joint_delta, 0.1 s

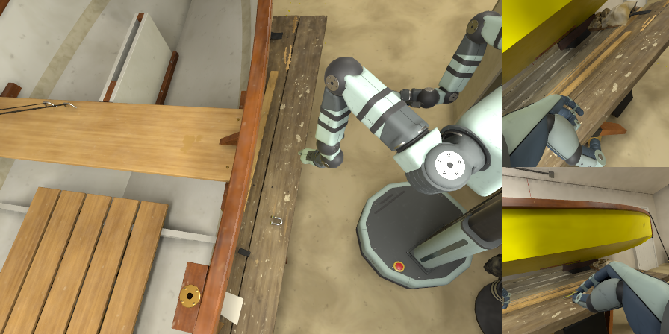R joints 67 19 29 98 -77 26 -59, 426 33 875, 18 92 -36, 94 -5 34, 0, tips 12 32 105, 14 44 106, 5 37 56, -8 35 50. L joints 107 0 -21 122 -21 47 28, 406 290 812, 5 -27 -96, -83 -55 11, 30, tips 13 -10 91, 13 -69 92, 6 -36 62, -9 -34 55. Torso joints 778. Camera 6 592 1917, 43 -8 -90, -55 -81 -19

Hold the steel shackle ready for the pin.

R490539506466508397470500t501507498i500495498m500500501r500500500 L493506533492682459731501t500500500i500500500m500500500r500500500
